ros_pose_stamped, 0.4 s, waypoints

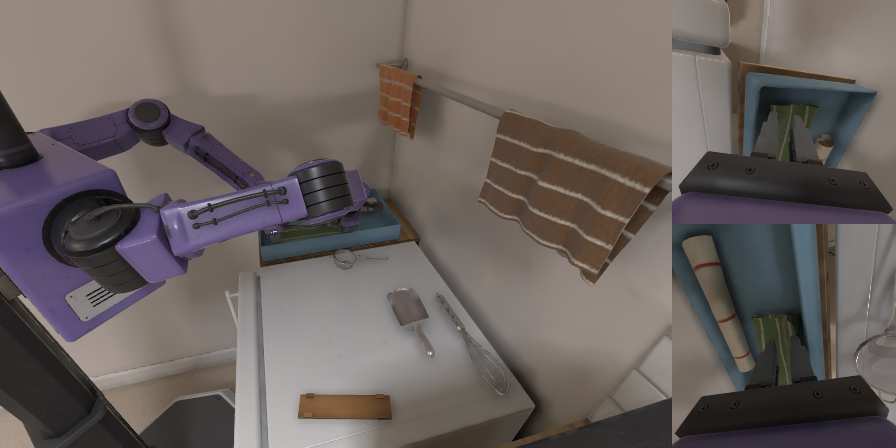R 649 -216 73, 35 39 -86, -57 -64 -52, 20. L 488 -70 74, 30 34 -89, 59 67 45, 20. Base. Camera -23 -691 644, 66 49 -57, 59 -81 -2
right_pose: {position: {x: 0.6487, y: -0.2164, z: 0.0725}, orientation: {x: -0.901, y: 0.341, z: -0.097, w: 0.251}}
right_gripper: {position: 0.0200}
left_pose: {position: {x: 0.4876, y: -0.0702, z: 0.0743}, orientation: {x: 0.341, y: 0.910, z: 0.218, w: 0.083}}
left_gripper: {position: 0.0198}
base: {forward: 0.0000, left: 0.0000, turn_left: 0.000}

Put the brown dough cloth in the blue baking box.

right_pose: {position: {x: 0.6393, y: -0.2197, z: 0.1185}, orientation: {x: -0.902, y: 0.342, z: -0.094, w: 0.245}}
right_gripper: {position: 0.0290}
left_pose: {position: {x: 0.4840, y: -0.0669, z: 0.1203}, orientation: {x: 0.345, y: 0.911, z: 0.210, w: 0.079}}
left_gripper: {position: 0.0288}
